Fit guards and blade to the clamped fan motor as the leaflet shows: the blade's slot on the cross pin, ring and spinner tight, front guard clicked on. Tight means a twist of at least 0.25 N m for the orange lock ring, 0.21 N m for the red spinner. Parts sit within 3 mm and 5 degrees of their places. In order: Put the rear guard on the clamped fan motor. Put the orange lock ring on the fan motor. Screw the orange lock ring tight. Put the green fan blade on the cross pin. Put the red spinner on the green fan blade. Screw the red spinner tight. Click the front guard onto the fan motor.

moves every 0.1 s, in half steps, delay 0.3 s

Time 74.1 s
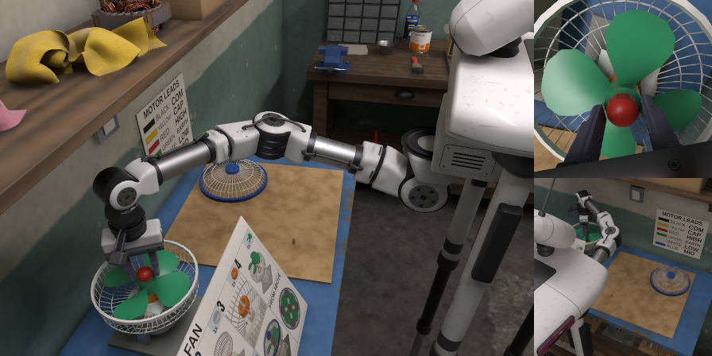C537 R427671393500600500407500464040e496622452

R500500500498384501500
R500500500498384501500e501504504
R500500500500384500500
R500500500500384500500
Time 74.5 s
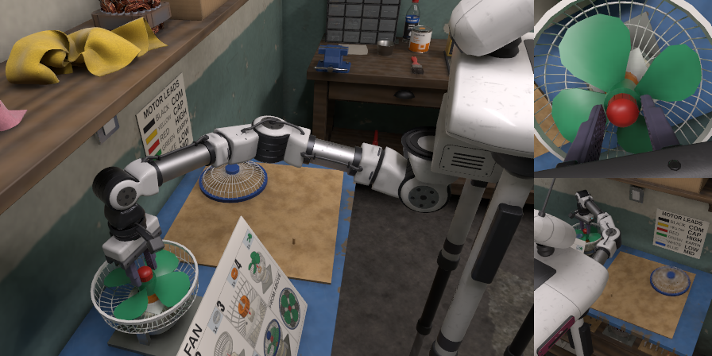C537 R428671393500600500464500407040e496624452

R500500500500382500500e500506500
R498500501498382501500
R500498500498384501500e501504502
R500500500500384500500
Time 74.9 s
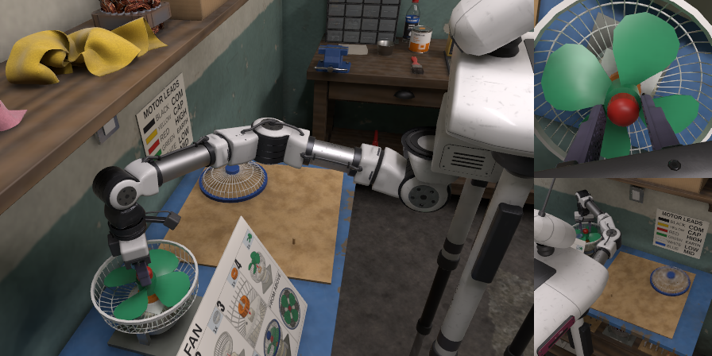C537 R428671393500600500545500411040e495626452

R500500500501384502500e500500500
R500502500500384500500
R500500500498384501500e501502502
R500500500498384501500
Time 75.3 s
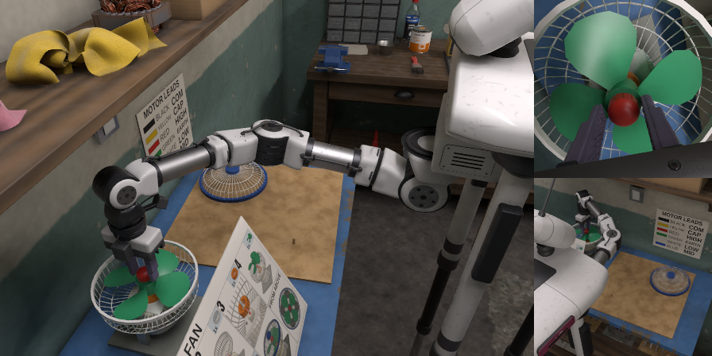C537 R427671393500600500597500474040e495627452

R500500500499384502500
R500500500500382500500e499502498
R500500500500382500500
R500498500500384500500
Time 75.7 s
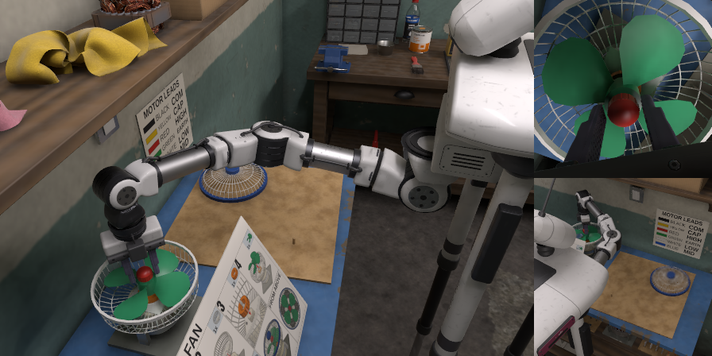C537 R427671393500600500584500554040e495628452

R500500500498384501500e501502502
R500500500498384501500
R500500500501392502500
R500500500500430500500
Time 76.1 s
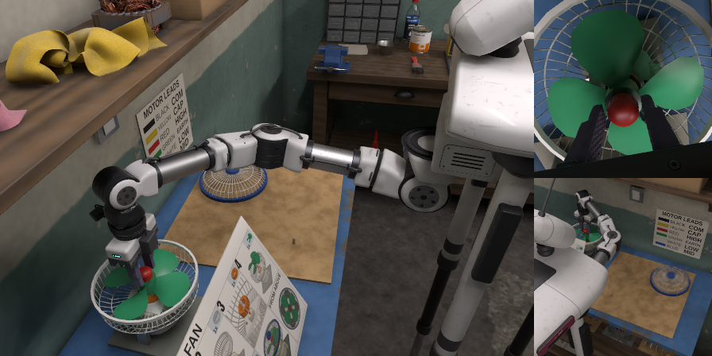C537 R428671393500600500515500599040e495629452

R500500500500472500500
hold
R500500500500500500460
hold
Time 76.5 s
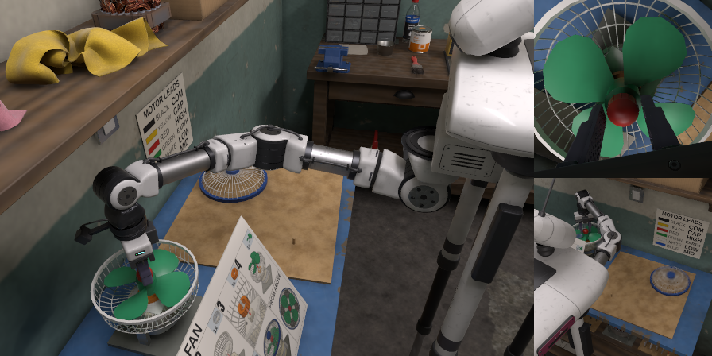C537 R428671393500600500447500585040e494630452

hold
hold
hold
hold
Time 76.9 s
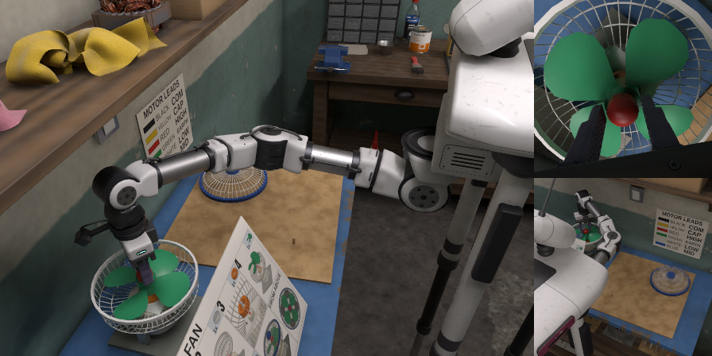C537 R428671393500600500445500584040e494630452

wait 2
R500500500500546500500e503492503
R500500500500594500500
R500502500500616500500e501494502
R500502500500616500500
